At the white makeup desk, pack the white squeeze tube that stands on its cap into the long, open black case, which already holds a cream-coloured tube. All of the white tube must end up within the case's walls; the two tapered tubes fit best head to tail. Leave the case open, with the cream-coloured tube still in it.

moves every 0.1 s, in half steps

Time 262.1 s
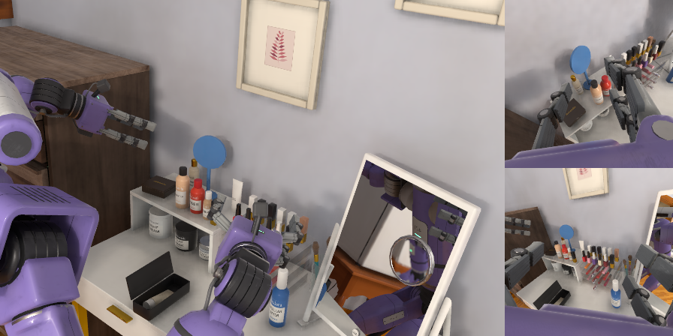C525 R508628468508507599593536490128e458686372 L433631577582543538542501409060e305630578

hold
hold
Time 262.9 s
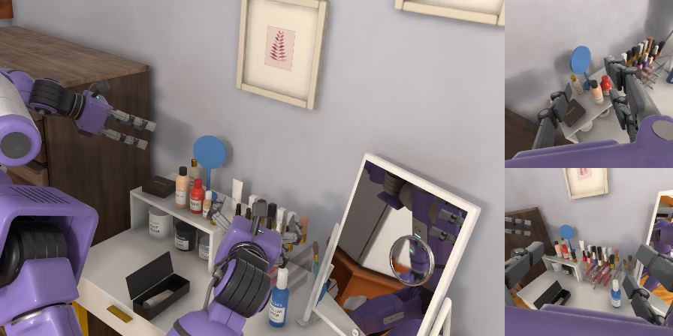C525 R508628468508507599593536490128e459687372 L433631577582543539542501409060e302617575

Le493456488
Le491460489
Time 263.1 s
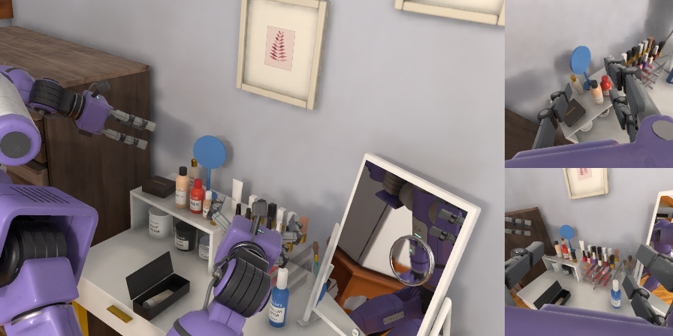C525 R508628468508507599593536490128e459687372 L433631577582543539542501409060e301613574

Le494466490
Le498474492
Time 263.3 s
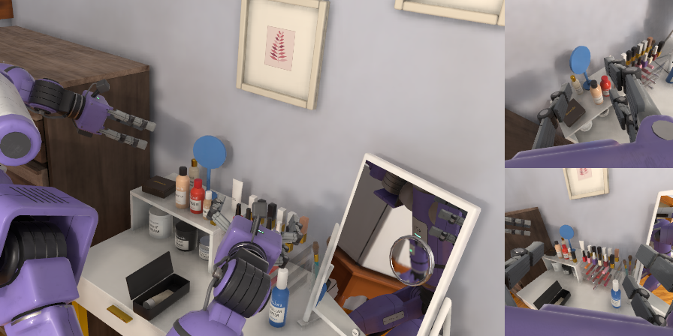C525 R508628468508507599593536490128e459687372 L433631577582543539542501409060e300609573

L498500501e498476492
Le498476492
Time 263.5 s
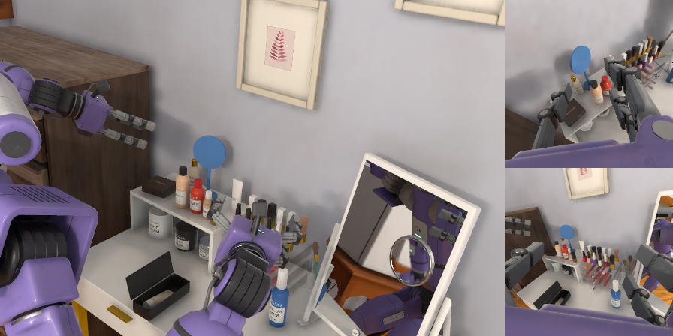C525 R508628468508507599593536490128e458687372 L433631577582543539542501409060e300606572

Le498476492
Le500478493
